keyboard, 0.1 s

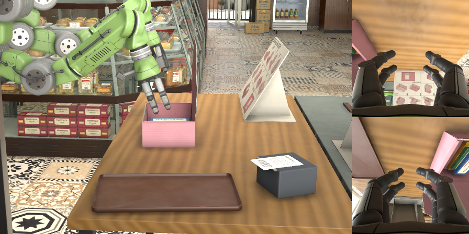R -42 403 1579, 34 94 1, -7 1 100, 26, tips 18 -21 146, 18 21 146, -18 21 146, -18 -21 146. L -55 396 2133, 34 94 -1, 6 -2 100, 63, tips 19 39 147, 18 -40 147, -18 -39 146, -18 39 146. Base. Camera 571, 0 27 96, 100 0 0

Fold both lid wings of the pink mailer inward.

R> d4 r9 w7 k2 q6 L> d5 r9 s15 i2 e6 j1 x20 thumb 0 -4 0 index 0 4 0 middle 0 4 0 ring 0 -4 0
